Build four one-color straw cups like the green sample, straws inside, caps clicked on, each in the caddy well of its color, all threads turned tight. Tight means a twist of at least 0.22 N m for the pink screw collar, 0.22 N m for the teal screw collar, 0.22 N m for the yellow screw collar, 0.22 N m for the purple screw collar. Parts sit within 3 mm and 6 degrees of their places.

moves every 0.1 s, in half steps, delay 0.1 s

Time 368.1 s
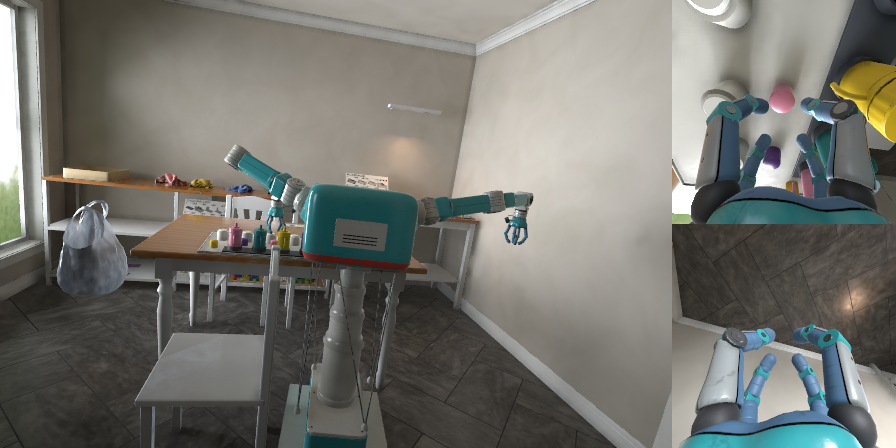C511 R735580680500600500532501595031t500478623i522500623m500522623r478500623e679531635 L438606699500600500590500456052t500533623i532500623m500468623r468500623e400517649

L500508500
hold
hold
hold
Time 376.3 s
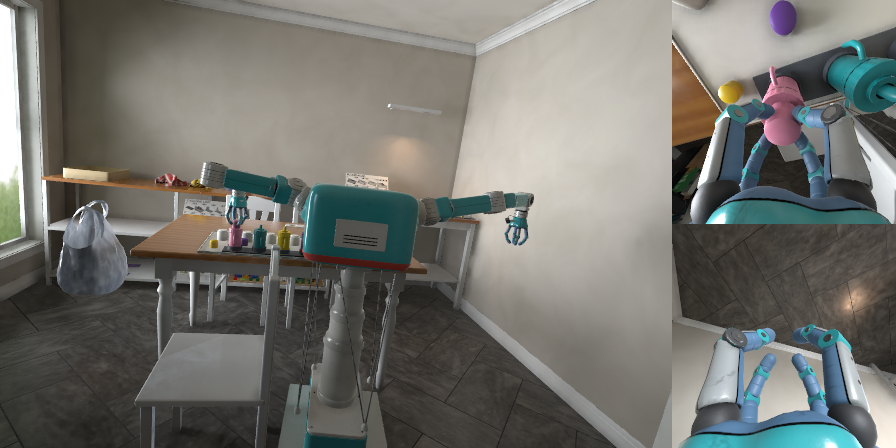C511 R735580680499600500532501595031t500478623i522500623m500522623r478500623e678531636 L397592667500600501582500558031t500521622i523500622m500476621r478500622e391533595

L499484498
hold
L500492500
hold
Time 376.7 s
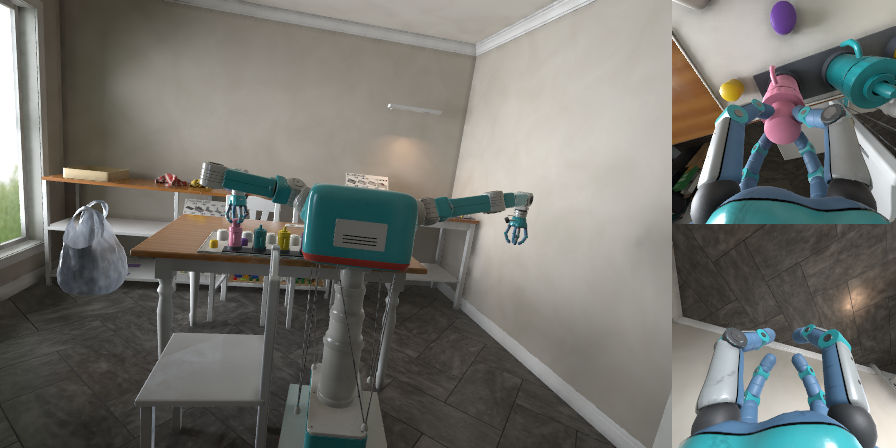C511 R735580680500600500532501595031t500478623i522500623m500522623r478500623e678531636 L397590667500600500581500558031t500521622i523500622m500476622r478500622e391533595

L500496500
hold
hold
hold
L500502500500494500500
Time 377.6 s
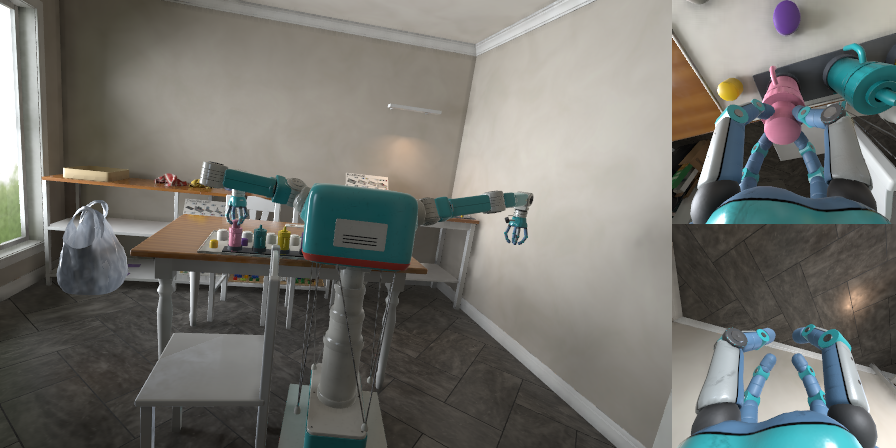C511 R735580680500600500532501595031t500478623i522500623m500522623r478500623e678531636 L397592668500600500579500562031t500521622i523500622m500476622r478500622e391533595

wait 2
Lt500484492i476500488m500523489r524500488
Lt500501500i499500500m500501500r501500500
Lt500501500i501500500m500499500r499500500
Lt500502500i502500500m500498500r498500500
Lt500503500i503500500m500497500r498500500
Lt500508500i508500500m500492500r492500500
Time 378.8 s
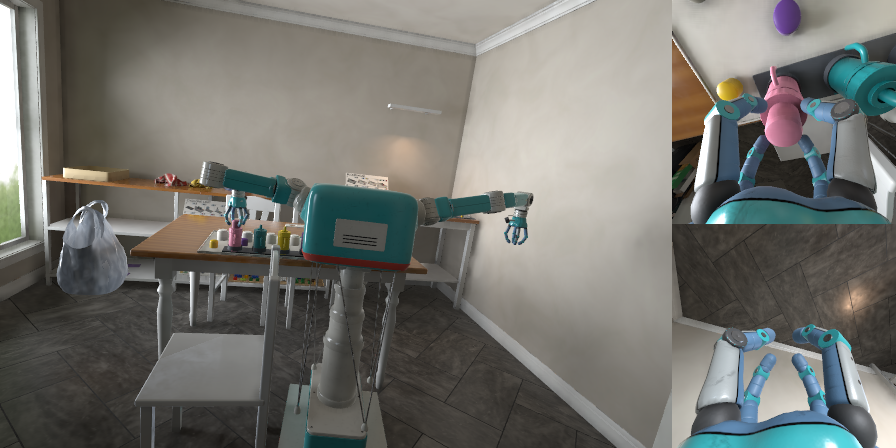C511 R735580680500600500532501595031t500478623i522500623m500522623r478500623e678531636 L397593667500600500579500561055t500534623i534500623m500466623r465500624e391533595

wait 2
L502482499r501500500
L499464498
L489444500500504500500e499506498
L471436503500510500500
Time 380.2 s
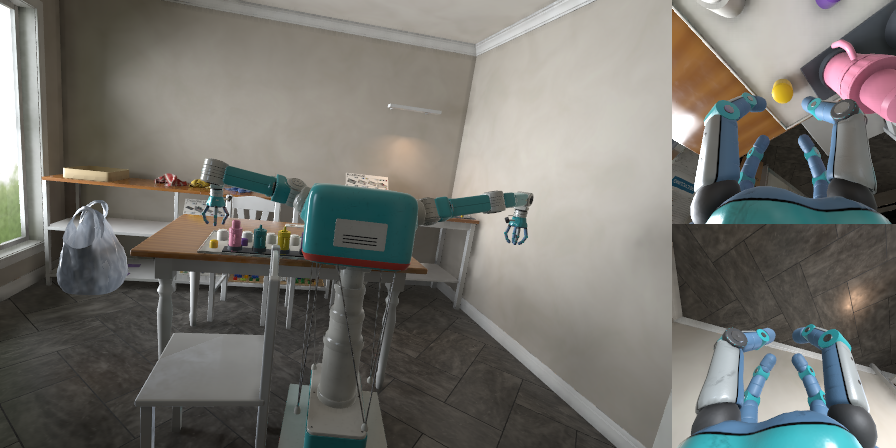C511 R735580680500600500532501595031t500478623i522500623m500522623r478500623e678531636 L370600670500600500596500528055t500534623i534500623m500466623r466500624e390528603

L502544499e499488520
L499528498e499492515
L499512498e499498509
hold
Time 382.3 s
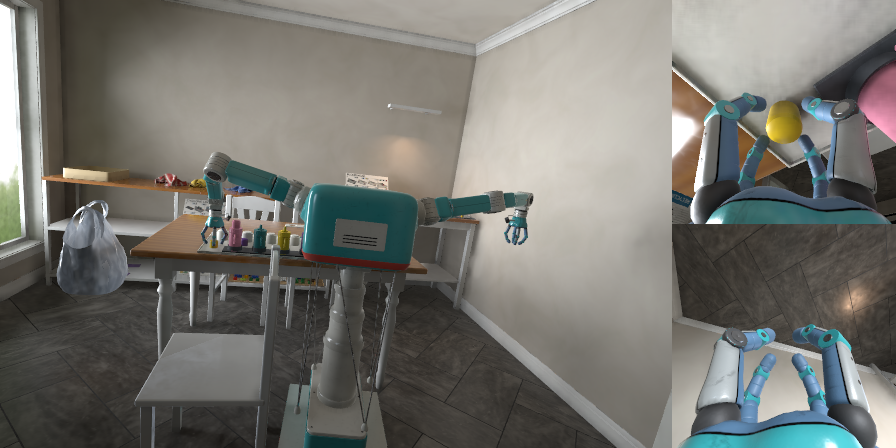C511 R735580680500600500532501595031t500478623i522500623m500522623r478500623e678531636 L371620671500600500596500528054t500534623i534500623m500466623r467500624e389526613

Lt500495500i495500500m500505500r506500500
Lt500495500i495500500m500505500r506500500
Lt500495500i495500500m500505500r506500500
Lt500495500i495500500m500505500r506500500
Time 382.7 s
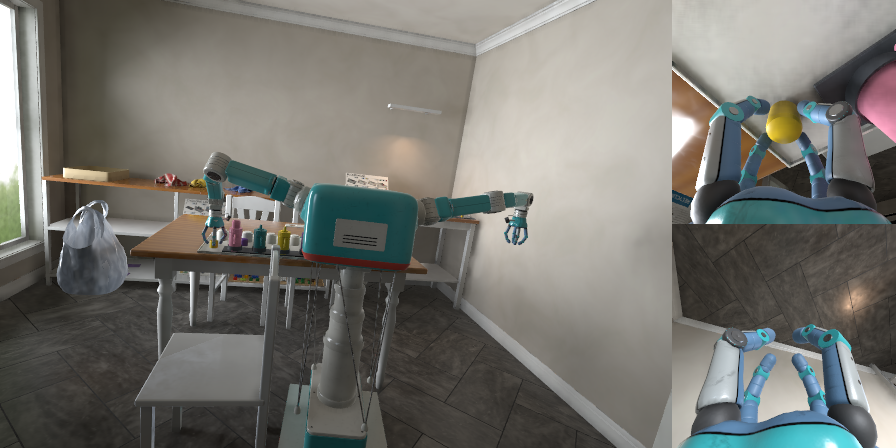C511 R735580680500600499532501595031t500478623i522500623m500522623r478500623e678531636 L371620671500600500596500528041t500527623i528500623m500472623r474500624e389526613

Lt500495500i495500500m500505500r506500500
Lt500495500i495500500m500505500r506500499
Lt500494498i491500497m500508497r510500496
Lt500482491i474500486m500526487r527500485
Lt500472482i461500472m500539473r539500471
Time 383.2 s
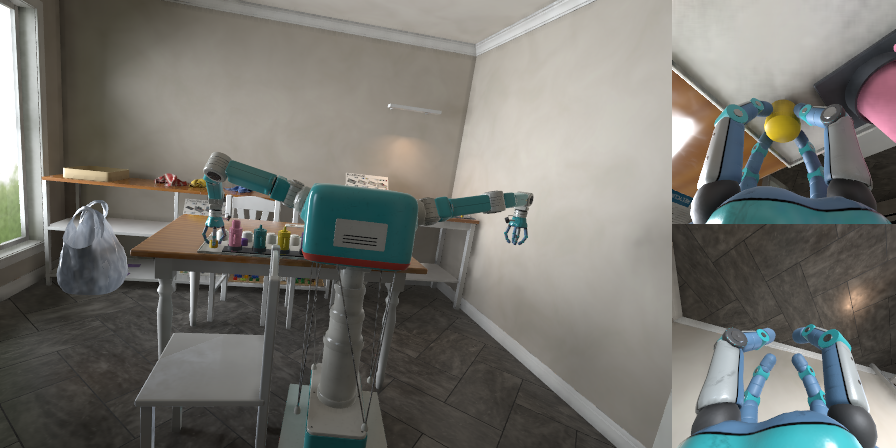C511 R735580680500600500532501595031t500478623i522500623m500522623r478500623e678531636 L371620671500600500596500528034t500523624i525500624m500475623r477500624e389526613

Lt500469479i458500467m500541468r542500466
Lt500470480
Lt500471480i459500469
Lm500540469r541500467
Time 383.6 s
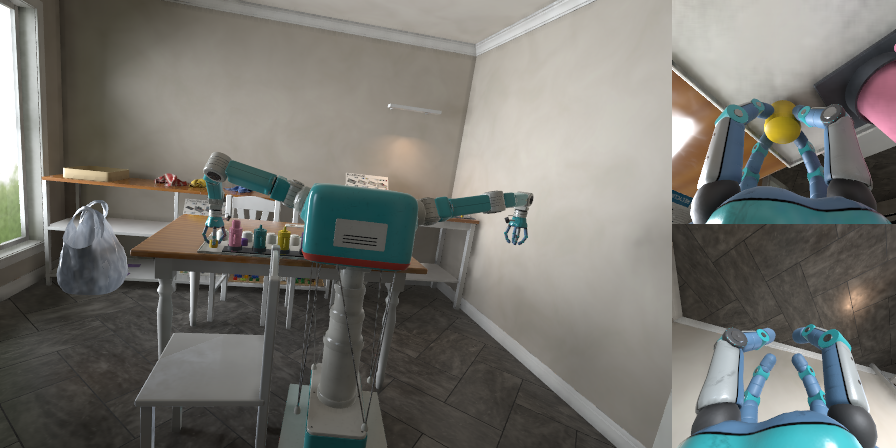C511 R735580680500600499532501595031t500478623i522500623m500522623r478500623e678531636 L371620671500600500596500528031t500521622i523500622m500477622r478500623e389526613

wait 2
L500480500
L500458500
L501434497
L501414497
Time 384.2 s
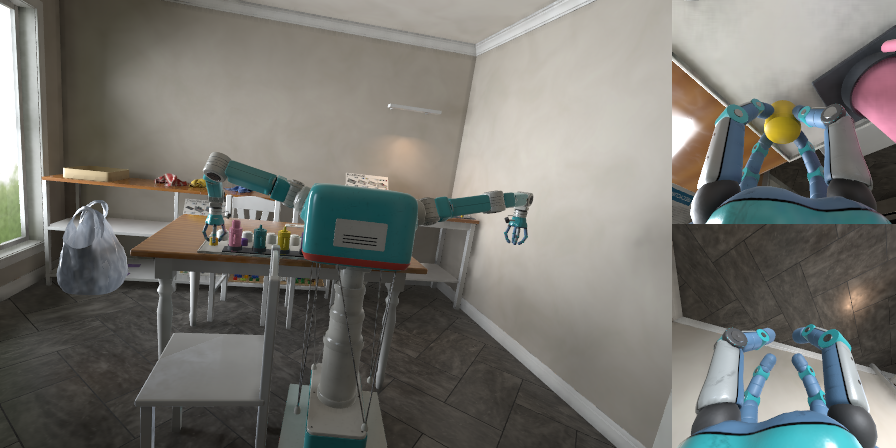C511 R735580680500600499532501595031t500478623i522500623m500522623r478500623e678531636 L371615671500600500596500528031t500521622i523500622m500477622r478500623e390526610

L504398499498502501500
L511390500498508501500
L530394501498522501500
L553406503499540503500
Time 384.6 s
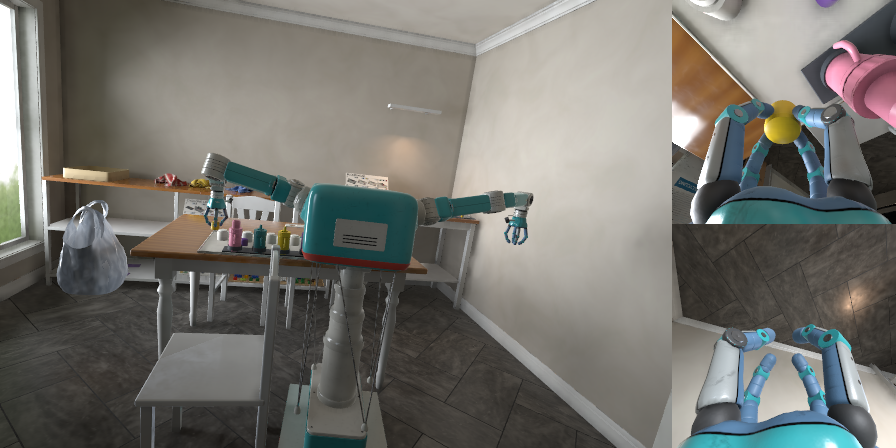C511 R735580680500600499532501595031t500478623i522500623m500522623r478500623e678531636 L373591671500600500597500524031t500521622i523500622m500477622r478500623e391526601

L577430504497558503500
L595454506493570505500
L604476509493576505500
L606490508493578503500
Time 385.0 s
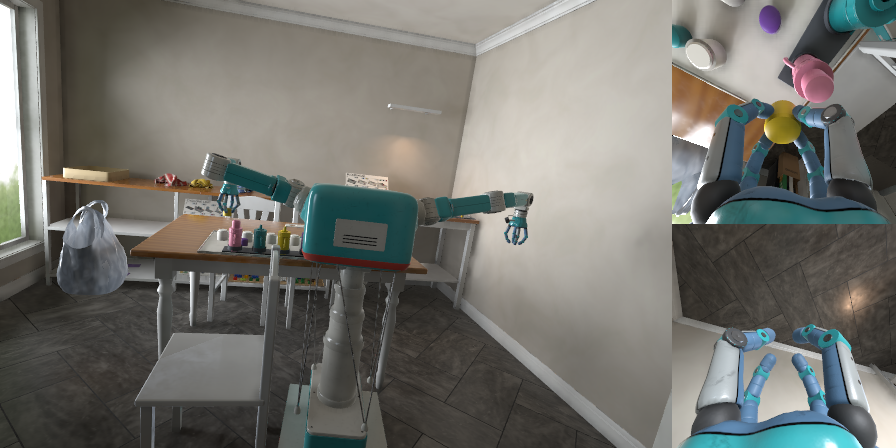C511 R735580680500600500532501595031t500478623i522500623m500522623r478500623e678531636 L388579672496600498599503485031t500521622i523500622m500477622r478500623e391525600

L608496507491578504500
L608498507491578504500
L608498507490578502500
L607496505489578500500
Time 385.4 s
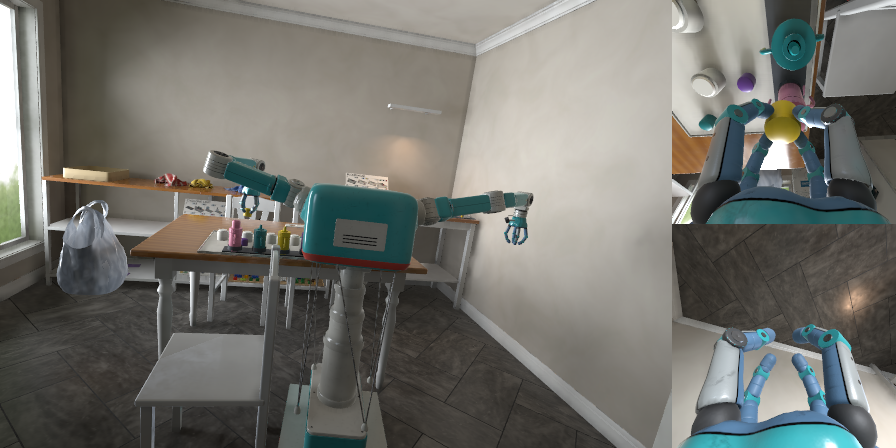C511 R735580680500600500532501595031t500478623i522500623m500522623r478500623e678531636 L412578673491599496572504431031t500521622i523500622m500477622r478500623e391523608

L605496506487578501500
L606498508487578499500
L606506508487576499500e525472602
L601514506487572499500
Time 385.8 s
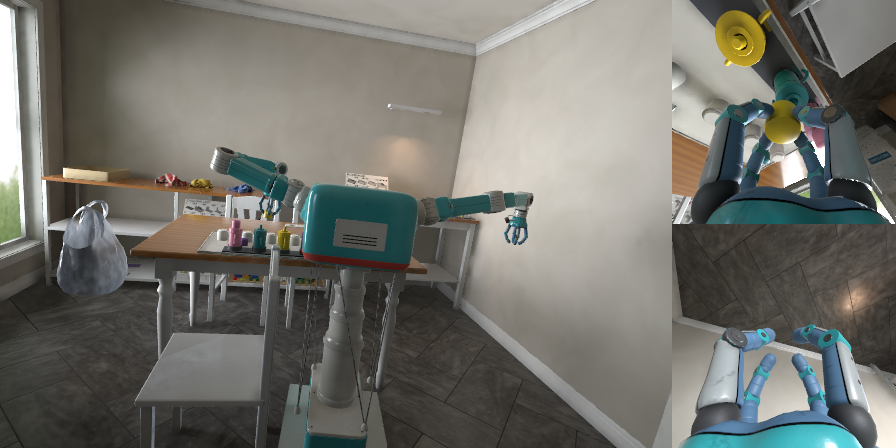C511 R735580680500600500532501595031t500478623i522500623m500522623r478500623e679531636 L438578675487599493513494401031t500521622i523500622m500477622r478500623e394517632

L579526504489558500500
L555538502491540499500
L530536501495522498500
L513526499499508498500
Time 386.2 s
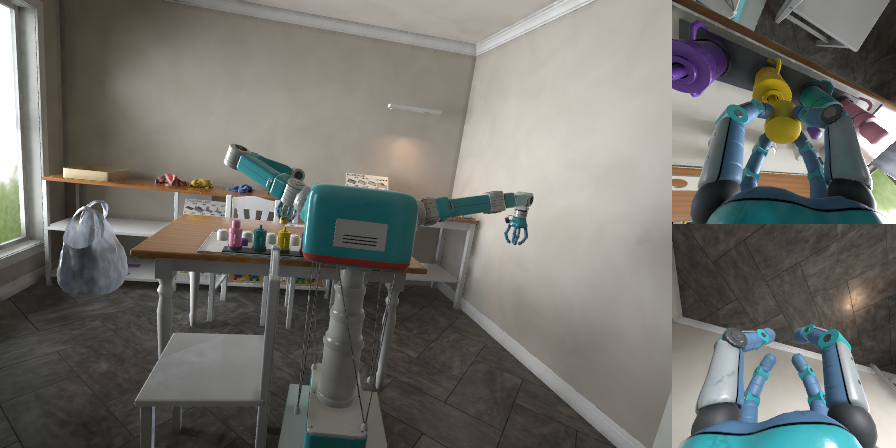C511 R735580680500600499532501595031t500478623i522500623m500522623r478500623e679531636 L453583676483598491476487404031t500521622i523500622m500477622r478500623e399516646

L501512497
L499502498500500500500
hold
hold
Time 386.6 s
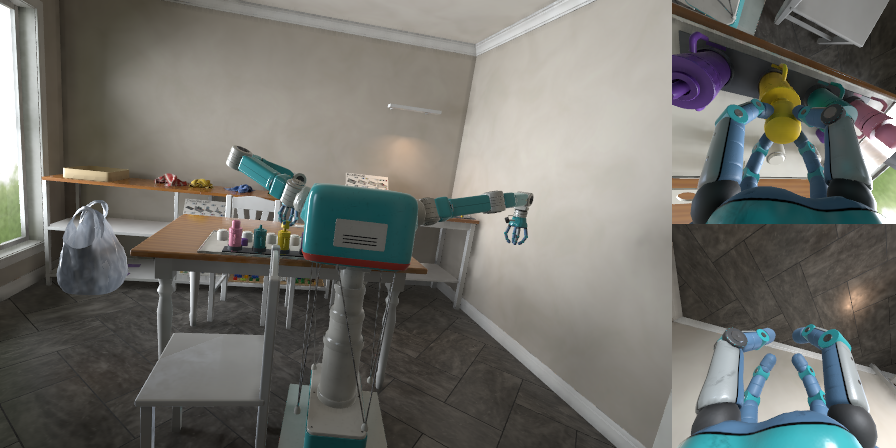C511 R735580680500600500532501595031t500478623i522500623m500522623r478500623e678531636 L454587676483598491472486405031t500521622i523500622m500477622r478500623e400517649

hold
L499498498
hold
Li459499469r541499468
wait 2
L500504500
L503512501i459499469r541499468
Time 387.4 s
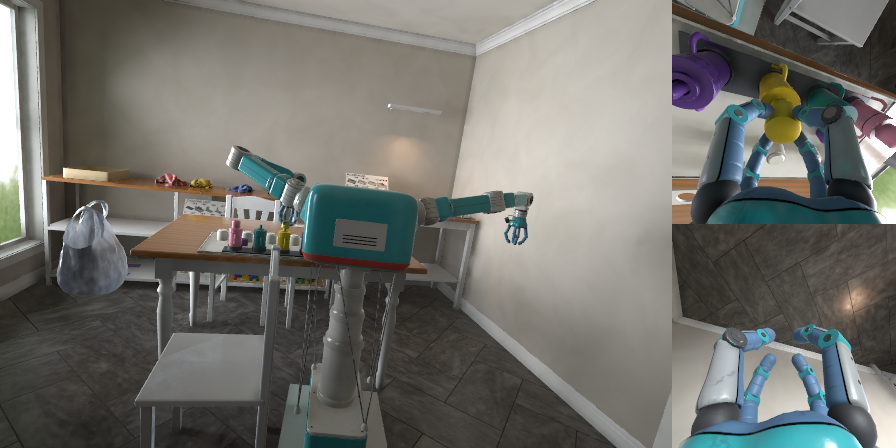C511 R735580680500600499532501595031t500478623i522500623m500522623r478500623e678531636 L454588676483598491472486405031t500521622i523500622m500477622r478500623e400517649

L503514501i459499469r541499468
L500510500i459499469r541499468
L497506497i459499469r541499468
L493502494501500497500i459499469r541499468
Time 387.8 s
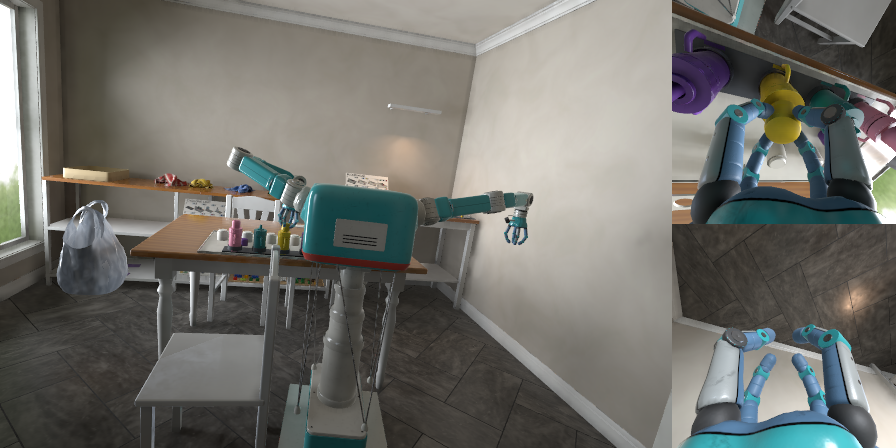C511 R735580680500600499532501595031t500478623i522500623m500522623r478500623e678531636 L454591676483598491472486405031t500521622i523500622m500477622r478500623e400518650

L493500494507500491500i459499469r541499468
L494498496511500483500i459499469r541499468
L494498496511500479500i459499469r541499468
L494502496512500480500i459499469r541499468
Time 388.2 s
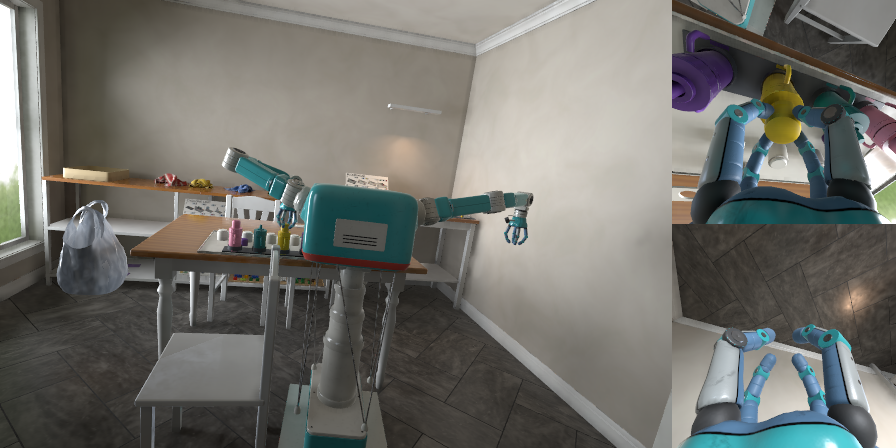C511 R735580680500600499532501595031t500478623i522500623m500522623r478500623e678531636 L453591675492600496471494404031t500521622i523500622m500477622r478500623e397519644

L497508497508500488500i459498469r541498468
L499514498502500495500i459498469r541498468
L502520499i459498469r541498468
L500524500t500472481i460498470r541498468
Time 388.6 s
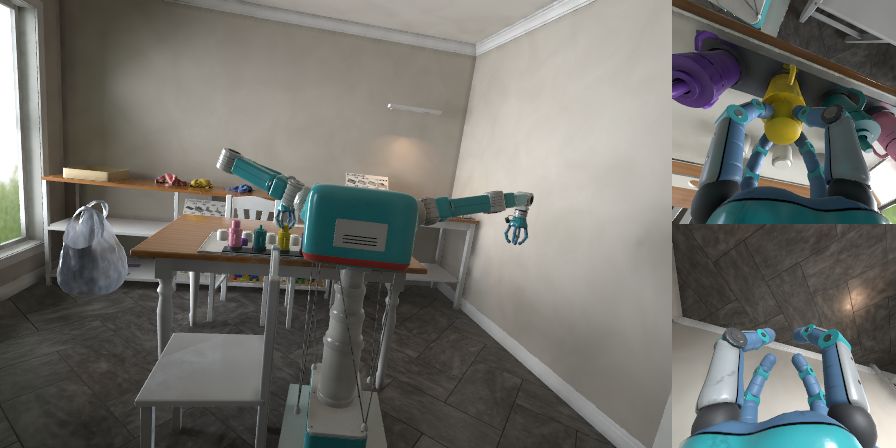C511 R735580680500600500532501595031t500478623i522500623m500522623r478500623e678531636 L453592675500600501471501404031t500521622i523500622m500477622r478500622e394520636

L499524498
L499520498
L499510498
L499498498
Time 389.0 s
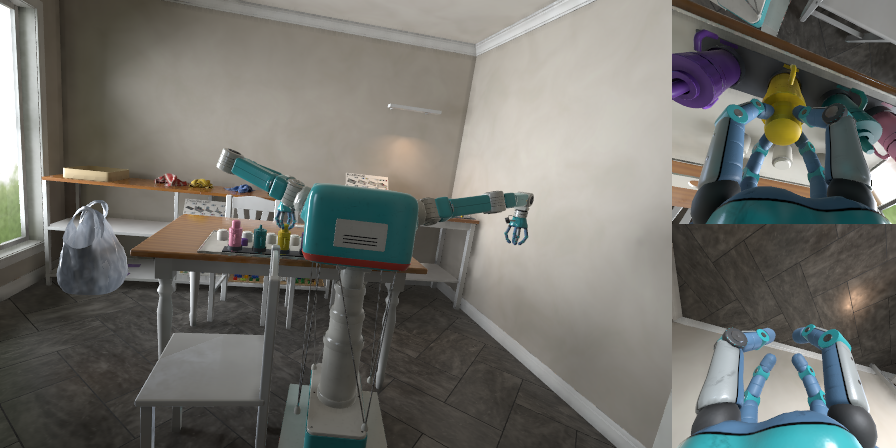C511 R735580680500600500532501595031t500478623i522500623m500522623r478500623e678531636 L453593675500600501471501404031t500522621i523500622m500477622r478500622e394520637

L499488498
L502482499
L502482499
hold
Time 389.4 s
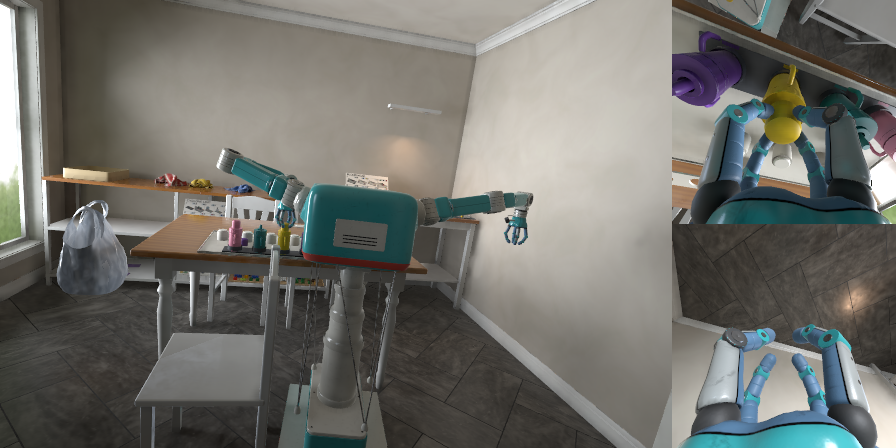C511 R735580680500600499532501595031t500478623i522500623m500522623r478500623e678531636 L453590675500600500471500404031t500522621i523500622m500477622r478500622e394520636

hold
hold
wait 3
L499504498
L499508498
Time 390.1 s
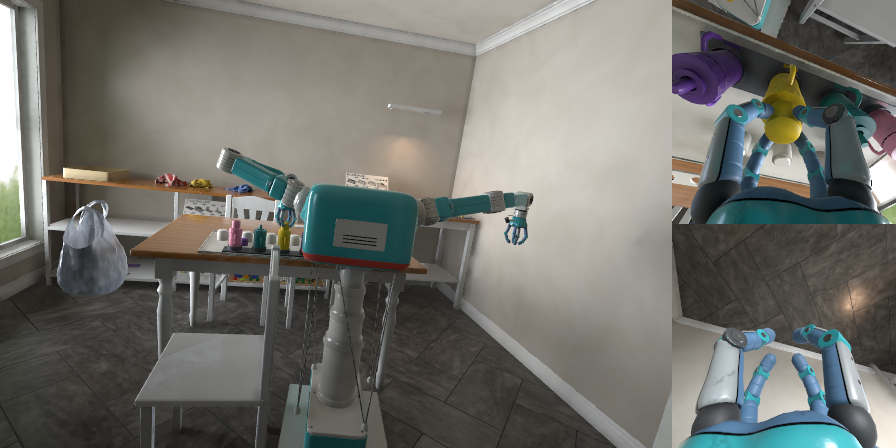C511 R735580680500600500532501595031t500478623i522500623m500522623r478500623e678531636 L453590675500600500471500404031t500522621i523500622m500477622r478500622e394520636

L500508500
L500508500
hold
hold
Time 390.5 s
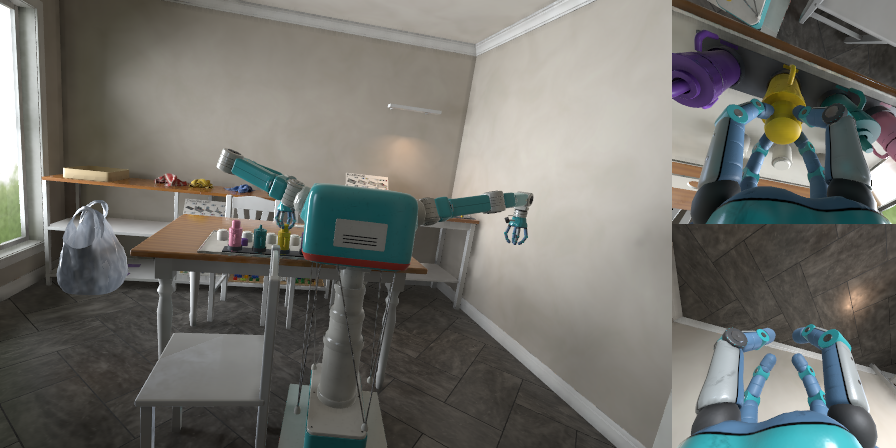C511 R735580680500600499532501595031t500478623i522500623m500522623r478500623e678531636 L453592675500600500471500404031t500522621i523500622m500477622r478500622e394520637

hold
Lt500477487i467500479m500533480r534500478
Lt500492497i487500495m500513495r513500495
Lt500501500i500500501m500499500r499500500
Lt500502500i502500500m500498500r498500500
Lt500503500i502500500m500498500r498500500
Lt500503500i503500500m500497500r497500500
Lt500509501i508500500m500492500r489500500
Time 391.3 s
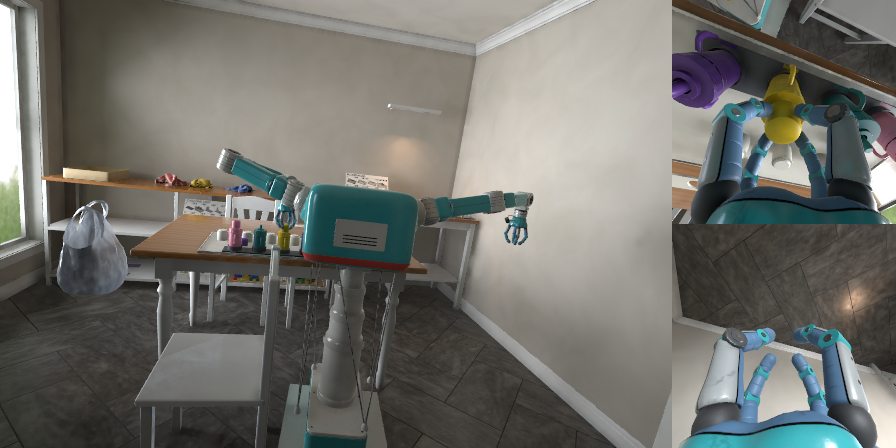C511 R735580680500600499532501595031t500478623i522500623m500522623r478500623e678531636 L453592675500600500471500404037t500525622i526500623m500474622r476500623e394521637

Li508500500r490500500
Lr493500500
hold
hold
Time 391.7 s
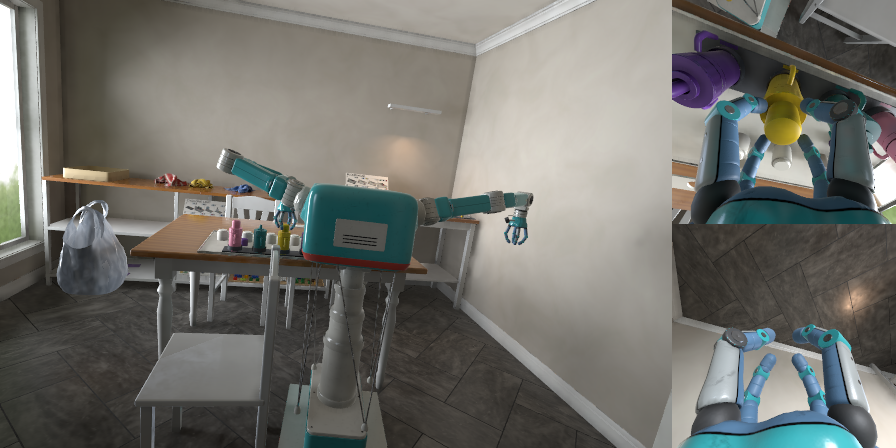C511 R735580680500600499532501595031t500478623i522500623m500522623r478500623e678531636 L453593675500600500471500404052t500533623i533500623m500467623r467500623e394521637

Lt500501500
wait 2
L500480500
L498458501
L481440505500490500500
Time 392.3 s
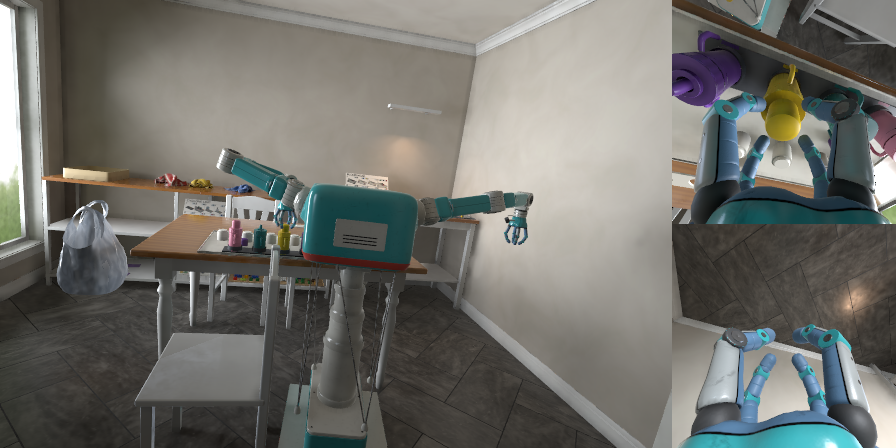C511 R735580680500600499532501595031t500478623i522500623m500522623r478500623e678531636 L453590675500600500471500404054t500534623i534500623m500466623r466500623e394520636

L458438512500478500500
L428472524500464500500
L404512533500452500500
L394530537500446500500
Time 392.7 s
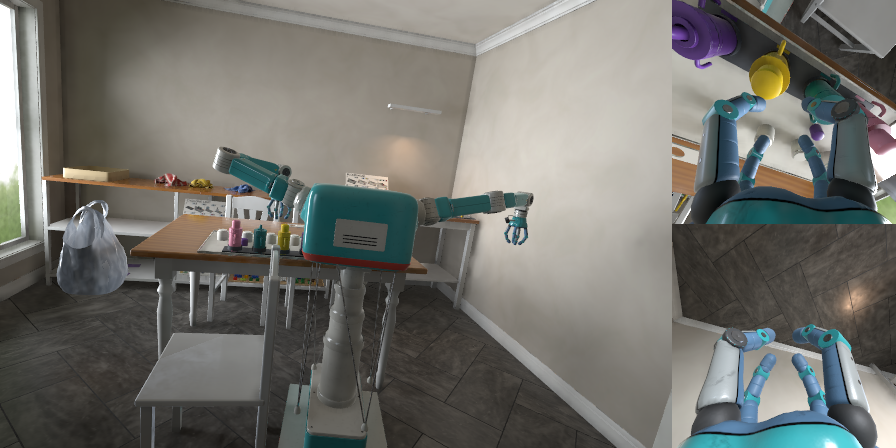C511 R735580680500600500532501595031t500478623i522500623m500522623r478500623e678531636 L438583681500600500497500400054t500534623i534500623m500466623r466500623e392520625

L393534535500444500500
L393534535500444500500
L394534537501446502500
L400544535501448502500
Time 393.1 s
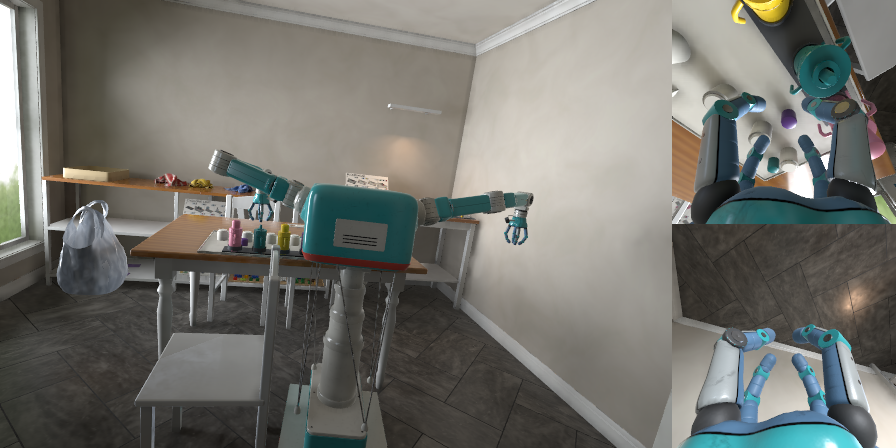C511 R735580680500600500532501595031t500478623i522500623m500522623r478500623e678531636 L418590688501600500534500406054t500534623i534500623m500466623r466500623e391522622

L413554530500454500500
L443562518500472500500
L475564508501488502500e502506527
L494552502
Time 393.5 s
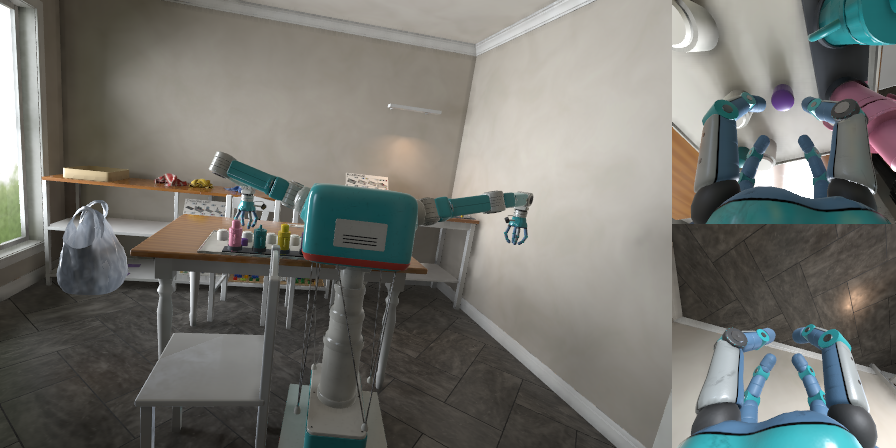C511 R735580680500600500532501595031t500478623i522500623m500522623r478500623e678531636 L402605694500600499559499419055t500534623i534500623m500466623r466500623e391525627

L500532500
L501516497
hold
hold
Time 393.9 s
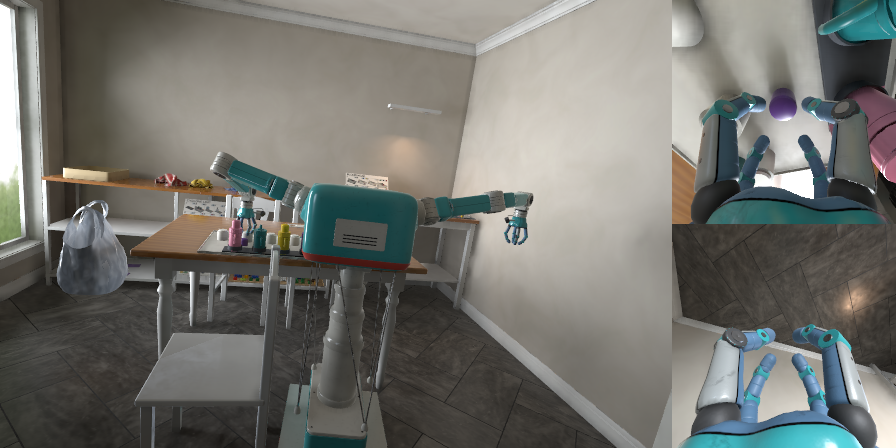C511 R735580680500600499532501595031t500478623i522500623m500522623r478500623e678531636 L402609694500600500559500419055t500534623i534500623m500466623r466500623e391525629

L499498498
L499498498
hold
hold
L500512500
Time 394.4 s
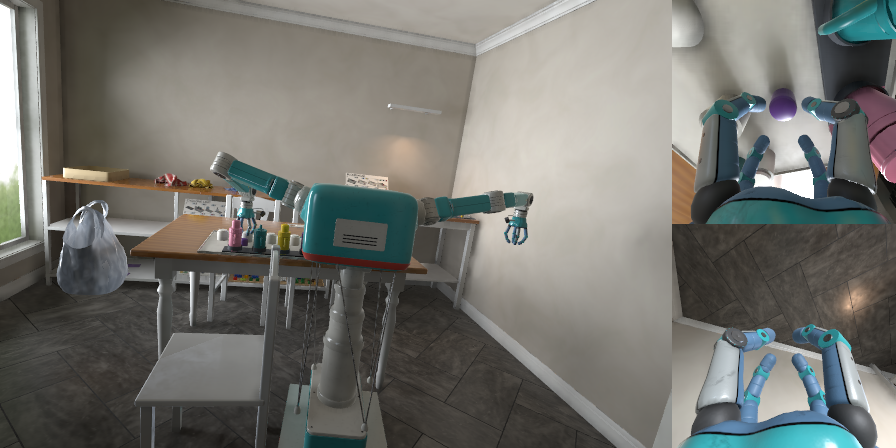C511 R735580680500600499532501595031t500478623i522500623m500522623r478500623e678531636 L402609694500600500559500419055t500534623i534500623m500466623r466500623e391525629

L500526500
L498534501
L498534501
L500530500
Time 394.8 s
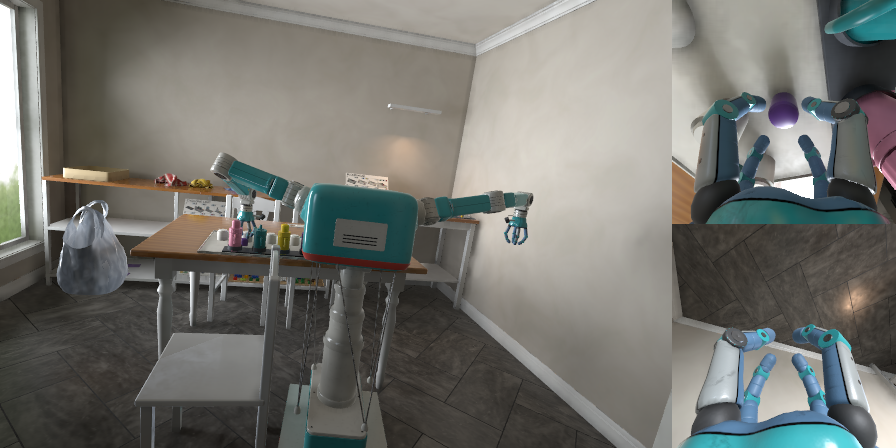C511 R735580680500600499532501595031t500478623i522500623m500522623r478500623e678531636 L402614694500600500559500419055t500534623i534500623m500466623r466500623e391526631

L502522499
L499512498
L499502498
hold
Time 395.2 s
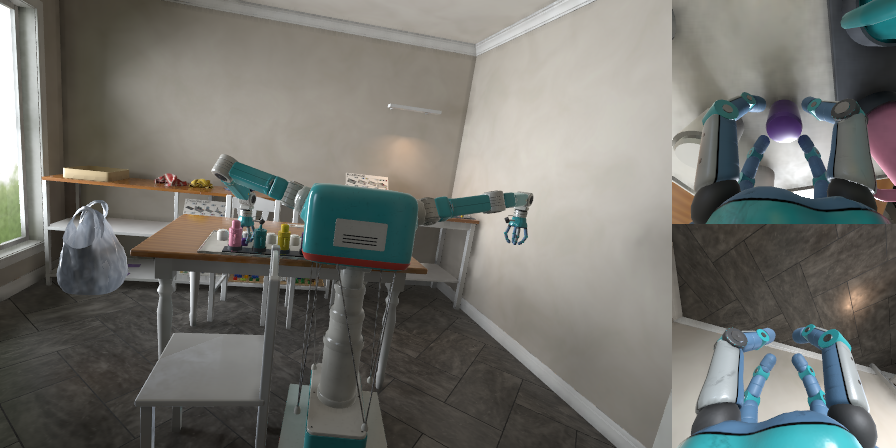C511 R735580680500600499532501595031t500478623i522500623m500522623r478500623e678531636 L402620694500600500559500419055t500534623i534500623m500466623r466500623e391528633

Lt500497500i497500500m500503500r504500500
Lt500496500i496500500m500504500r505500500
hold
Lt500496500i496500500m500504500r505500500
Lt500496500i496500500r505500500
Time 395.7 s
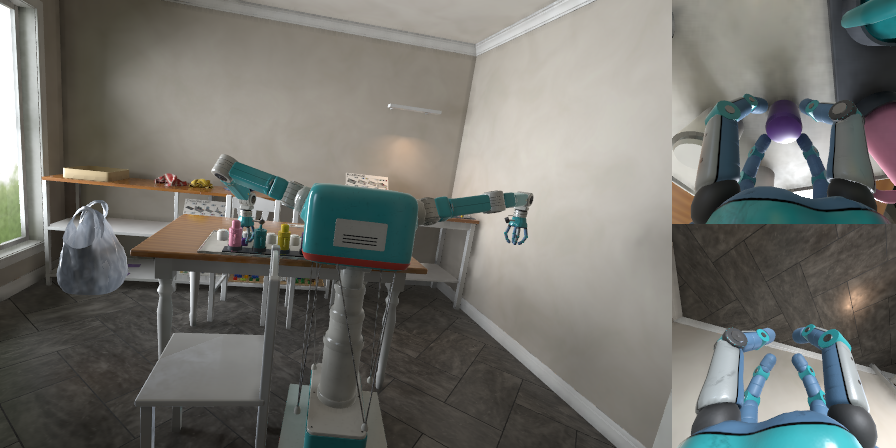C511 R735580680500600499532501595031t500478623i522500623m500522623r478500623e678531636 L402620694500600500559500419048t500531623i532500623m500469622r470500623e391528633

Lt500496500m500504500r505500500
Lt500496501i496500501m500503501r505500500
Lt500496501i496500501m500503501r505500500
Lt500496500i496500500m500504500r505500500
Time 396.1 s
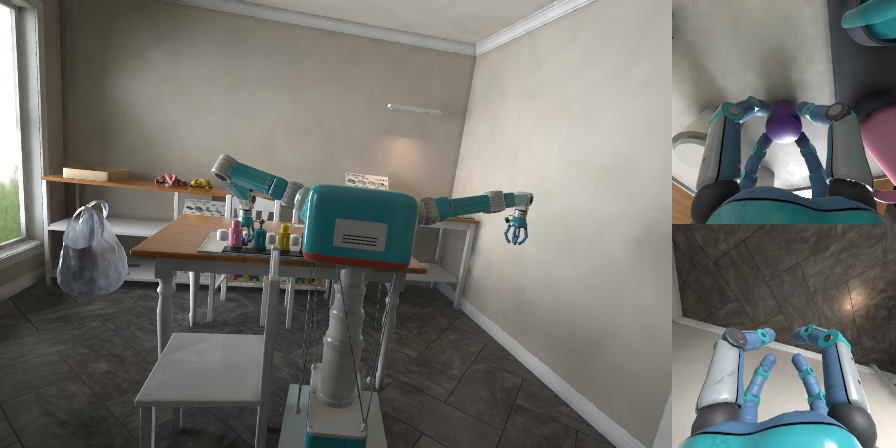C511 R735580680500600499532501595031t500478623i522500623m500522623r478500623e678531636 L402620694500600500559500419039t500526623i527500623m500473623r476500623e391528633

Lt500494500i497500500m500505500r501500500
Lt500499500i500500499m500505500
Lt500487495i481500493m500517493r518500492
Lt500476486i466500480m500533480r534500479
Lt500467477i456500467m500542467r542500466
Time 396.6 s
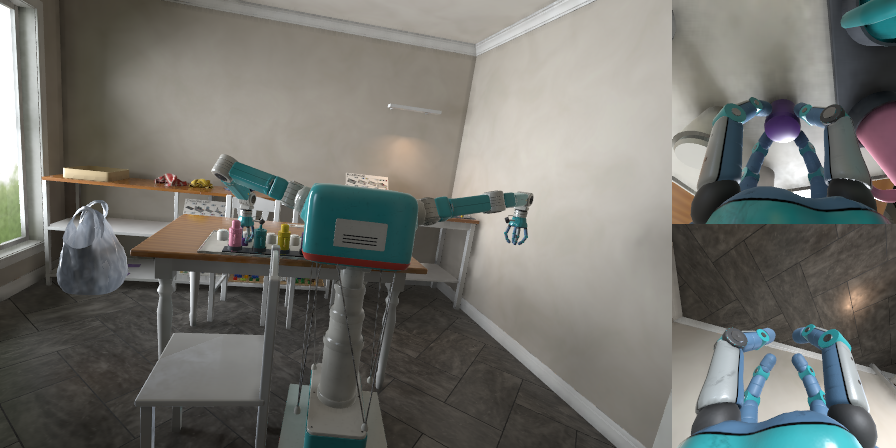C511 R735580680500600499532501595031t500478623i522500623m500522623r478500623e678531636 L402620694500600500559500419034t500524624i526500623m500476624r477500623e391528633

hold
Lt500470479m500540469r539500468
Lt500471480r539500469
Lm500541468
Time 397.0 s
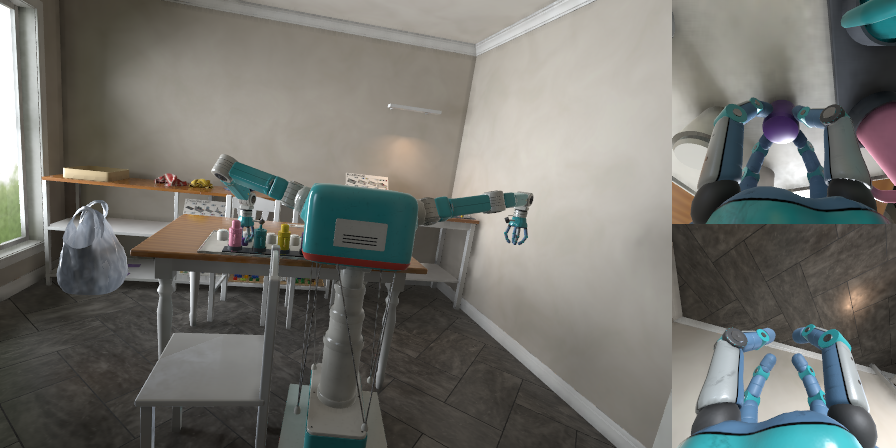C511 R735580680500600499532501595031t500478623i522500623m500522623r478500623e678531636 L402620694500600500559500419031t500521622i525500623m500476623r480500622e391528633

hold
L500494500
L500478500
L499458498
L501432497
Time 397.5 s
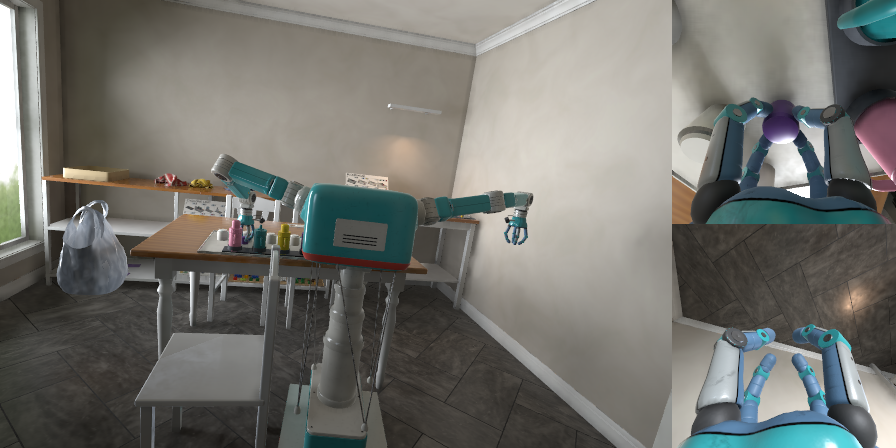C511 R735580680500600499532501595031t500478623i522500623m500522623r478500623e678531636 L402617694500600500559500419031t500521622i525500623m500476623r480500622e391528633

L502408499
L510394498500502500500
L524390495500506500500m501541468r538500470
L548400490499516503500
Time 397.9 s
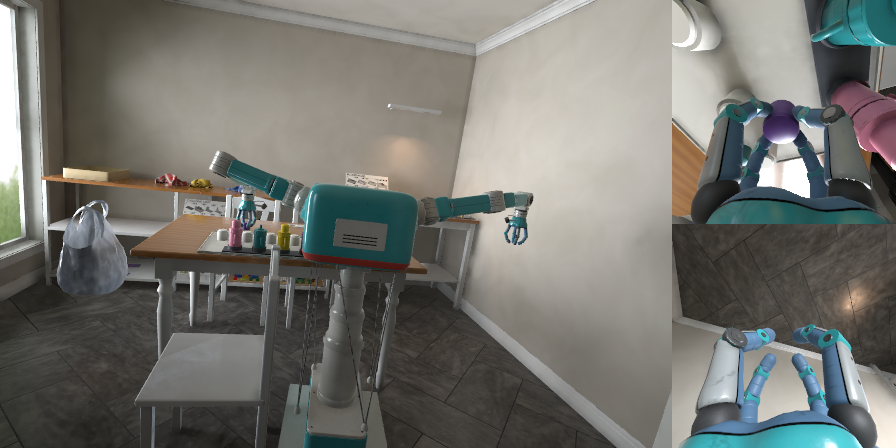C511 R735580680500600499532501595031t500478623i522500623m500522623r478500623e678531636 L403597694500600500558500418031t500521622i525500623m500476623r480500622e391524626

L574418486495524504500
L593444485496530506500
L607468484496536506500
L613482482493538505500t500471481i457499467m501541468r538499471e515482550
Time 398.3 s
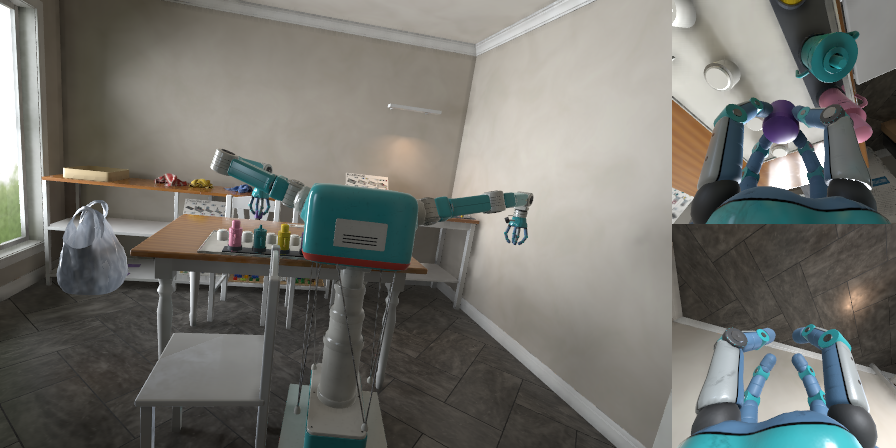C511 R735580680500600499532501595031t500478623i522500623m500522623r478500623e678531636 L420582691496600499541500409031t500521622i525500623m500476623r480500622e391521625

L615488481493538505500i457499467m501541468r538499471
L615490481493538505500i457499467m501541468r538499471
L614492479493538505500i457499467m501541468r538499471
L615490481493538503500i457499467m502541467r538499471
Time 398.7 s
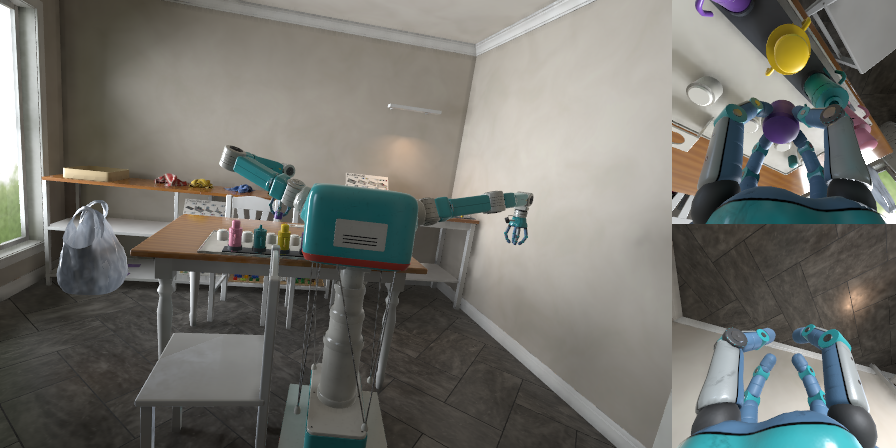C511 R735580680500600499532501595031t500478623i522500623m500522623r478500623e678531636 L445579687490599495512496401031t500521622i525500623m500476623r480500622e396517639

L615490481491538504500i457499467m502541467r538499471e560472594
L613498482491536504500i457499467m502541467r538499471e574472596
L607508482493534503500i457499467m502541468r538499471e582482590
L587524486494528502500i457499466m502541467r538499471
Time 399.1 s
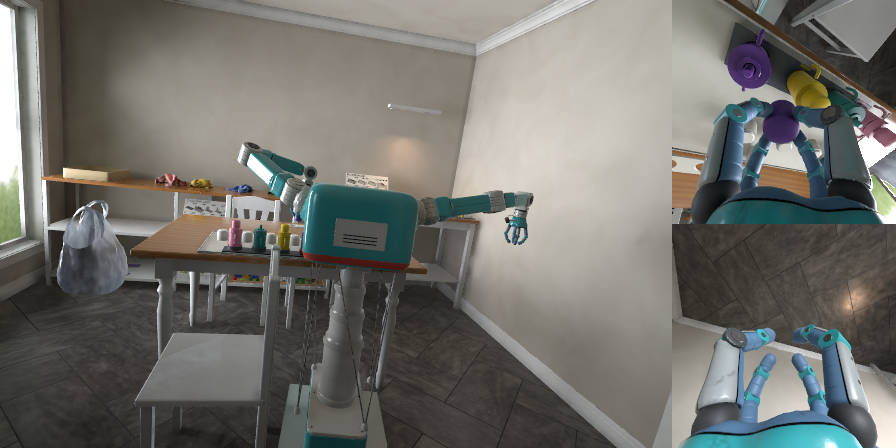C511 R735580680500600500532501595031t500478623i522500623m500522623r478500623e679531635 L473579682484598492481489402031t500521622i525500623m500476623r480500622e414511664

L562534489494520500500i457499466m502541467r538499471
L534534493496512500500i457499466m502541467r538499471
L514528497i457499467m502541467r538499471
L503514497i457499467m502541467r538499471
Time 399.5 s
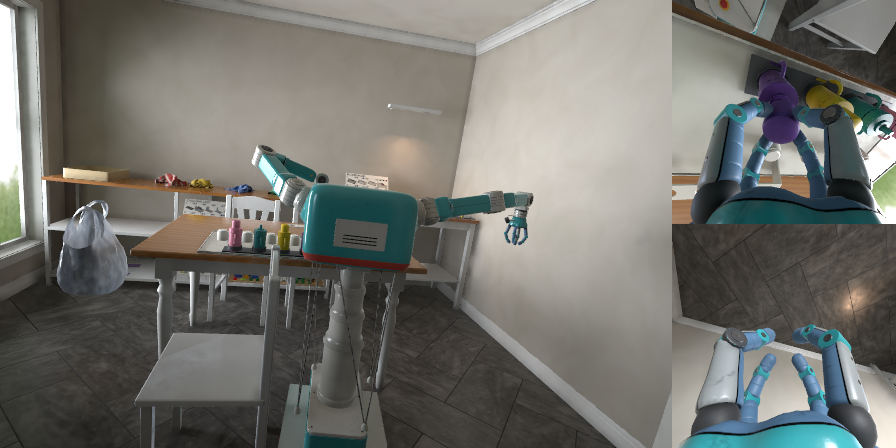C511 R735580680500600499532501595031t500478623i522500623m500522623r478500623e679531636 L482586680483598491471486405031t500521622i525500623m500476623r480500622e422513673

L499502498i457499466m502541467r538499471
Li457499466m502541467r538499471
Li457499466m502541467r538499471
Li457499466m502541467r538499471
Li457499466m502541467r538499471
Lt501472481i457499466m502541467r538498472
Li457499466m502541467r538498472
Li457499466m502541467r538498472
Li457499466m503541467r538498472
